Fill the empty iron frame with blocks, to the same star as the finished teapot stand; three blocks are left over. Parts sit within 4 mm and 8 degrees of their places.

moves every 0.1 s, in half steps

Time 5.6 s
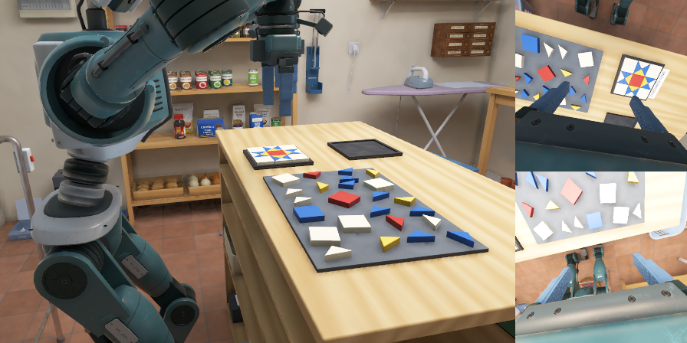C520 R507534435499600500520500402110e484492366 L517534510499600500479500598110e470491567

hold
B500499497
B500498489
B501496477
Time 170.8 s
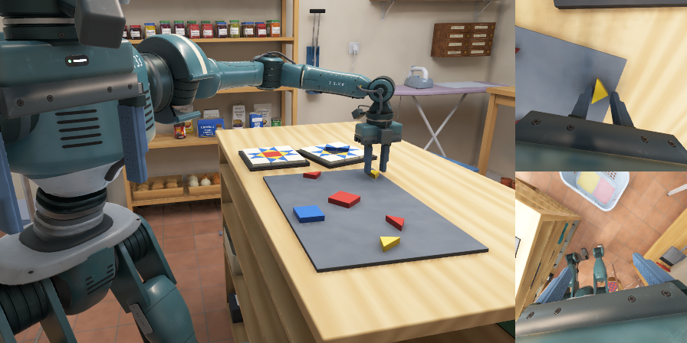C520 R460534331500600501445500416110e394491298 L577589502500600499597500522034e506524526

hold
hold
L500500500500500500484
hold
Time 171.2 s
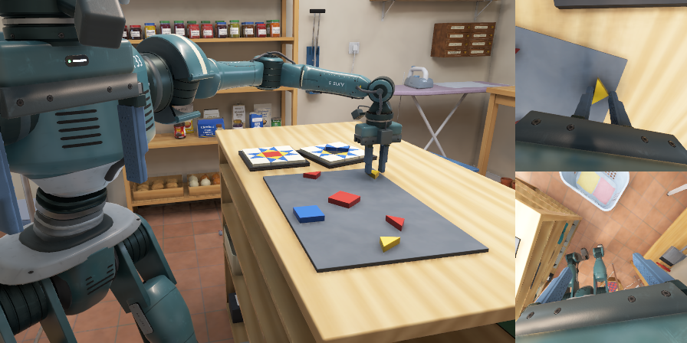C520 R460534331500600501445500416110e394491298 L577589502500600499598500522029e506524526

hold
hold
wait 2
L500488500
L500476504
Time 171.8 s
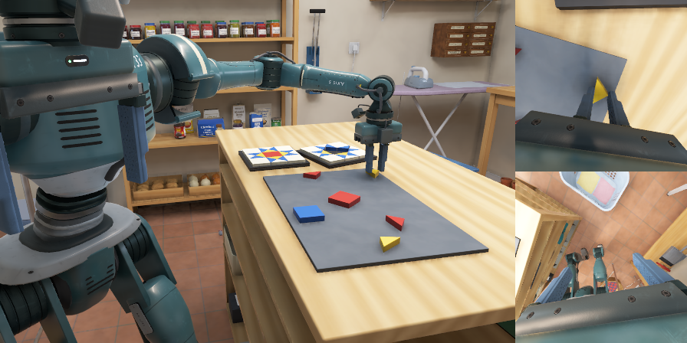C520 R460534331500600501445500416110e394491298 L577587502500600499598500522025e506524526

L497462524500498500500
L494458548500494500500
L488464585500488500500
L484476615500484500500
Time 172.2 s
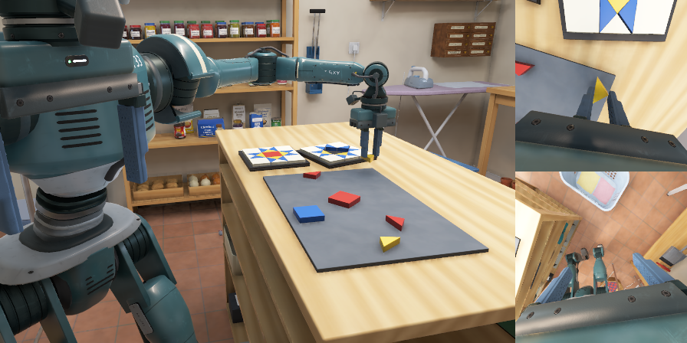C520 R460534331500600501445500416110e394491298 L575580515500600499596500528025e502521529

L483486631500484500500
L483496631502484500500
L483506631502484500500
L483512629502484500500
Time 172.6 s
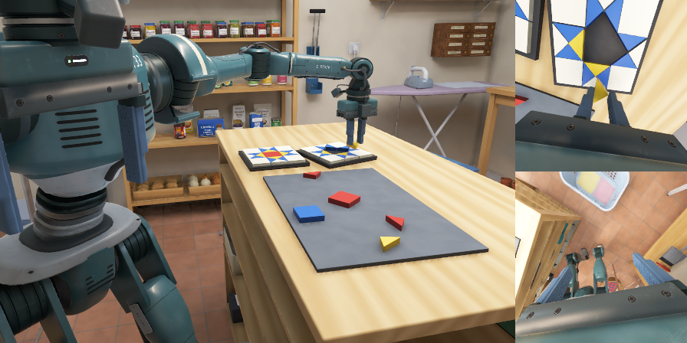C520 R460534331500600501445500416110e394491298 L571580542500600499592500539025e497519532

L485516609502486500500
L488520585502488500500
L494518550
L497514524
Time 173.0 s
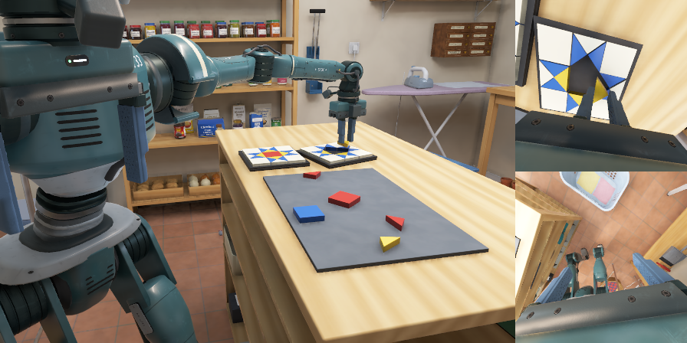C520 R460534331500600501445500416110e394491298 L569583558500600500589500545025e499520531

hold
L500502502500498500500
hold
hold
hold
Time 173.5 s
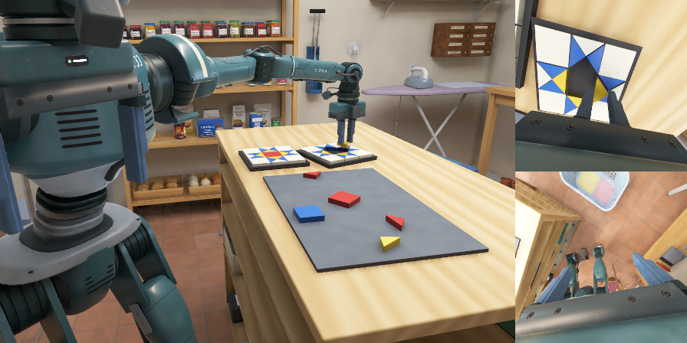C520 R460534331500600501445500416110e394491298 L569584558500600500589500546025e500521531

L500506498
L500512498
L500520500498500500500
L502524500
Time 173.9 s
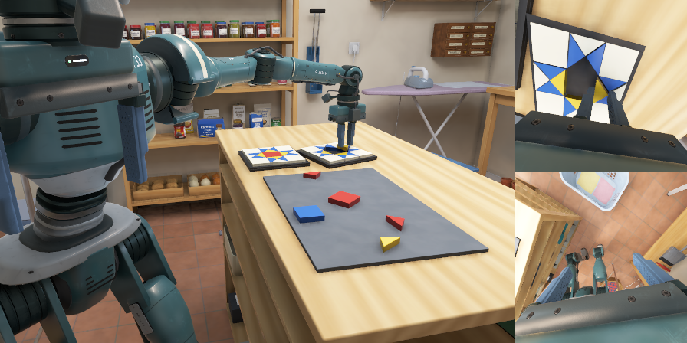C520 R460534331500600501445500416110e394491298 L569586558500600499589500546025e500521530

L504518502
L504508500
L502502500
hold
hold
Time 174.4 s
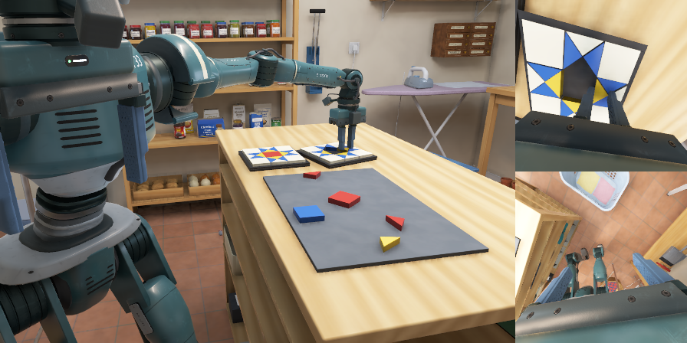C520 R460534331500600501445500416110e394491298 L570589558500600499589500546025e501522529

L500500500500500500510
L500500500500500500506
hold
hold
L500494500
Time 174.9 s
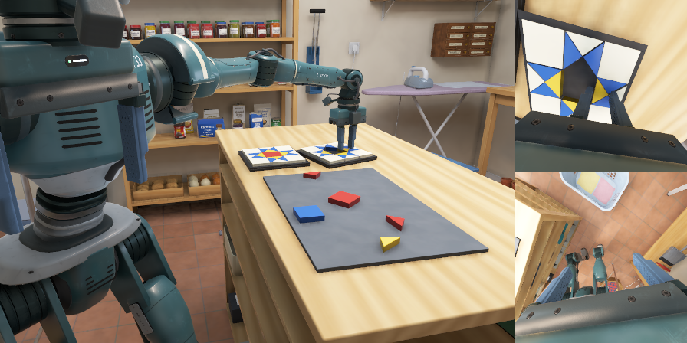C520 R460534331500600501445500416110e394491298 L570589558500600499589500546031e501522529

L500482502
L499472490500502500503
L498468470500508500500
L496470435500516500500
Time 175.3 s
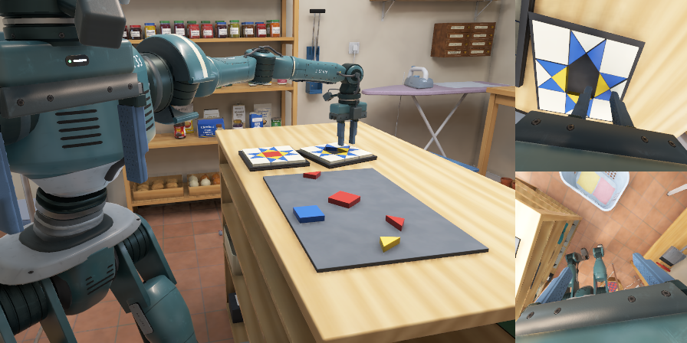C520 R460534331500600501445500416110e394491298 L570584556500600499590500544034e499520531

L491474402500526500500
L488480382500532500500
L487484372500534500500
L487488372500534500500
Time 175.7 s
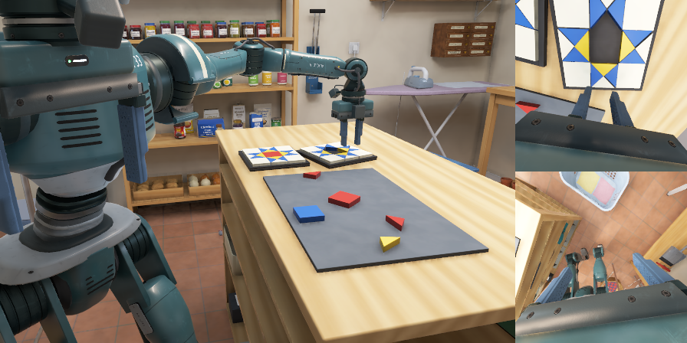C520 R460534331500600501445500416110e394491298 L568579533500600500597500524034e492515535

L487492372500534500500
L487494372498534502500
L489496372498534502500
L489498370498534500500
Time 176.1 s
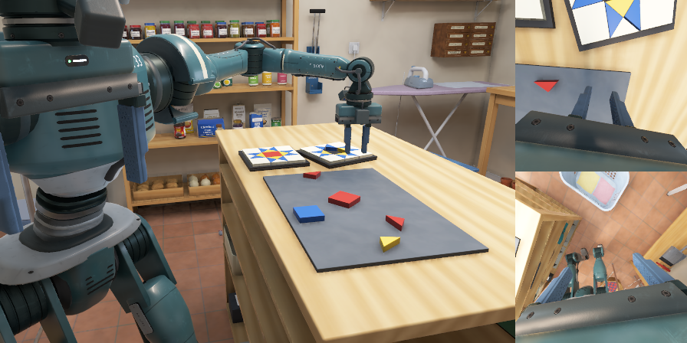C520 R460534331500600501445500416110e394491298 L565578510500600500600500503034e495516534

L487498370500534500500
L487498372500534500500
L489498374500534502500
L489500372500534502500
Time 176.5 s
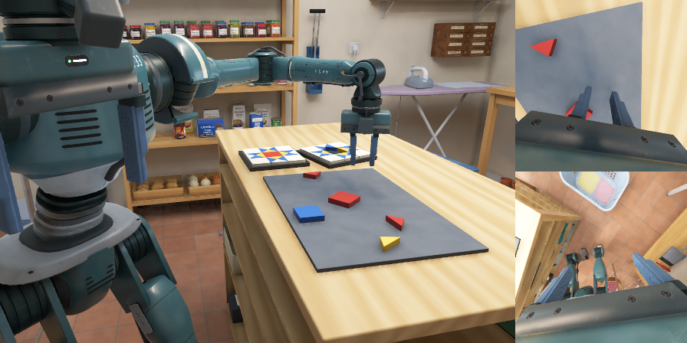C520 R460534331500600501445500416110e394491298 L562577483500600500597500478034e504523527

L489502372500532500500e561534445
L489502372498534500500
L489502372498534500500
L487506374500534500500
